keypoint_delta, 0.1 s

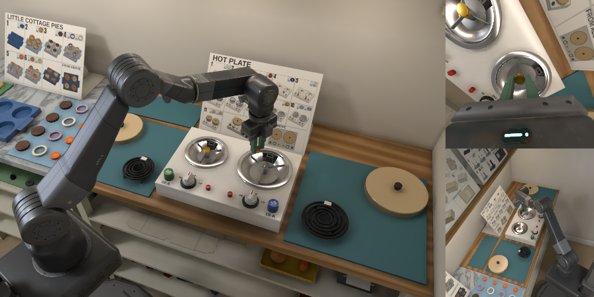R 106 877 883, 0 100 0, 78 0 62, 23. Base. Camera 1019, -1 71 71, 100 1 0

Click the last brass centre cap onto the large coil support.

R526515472517499514481499485 B500500500
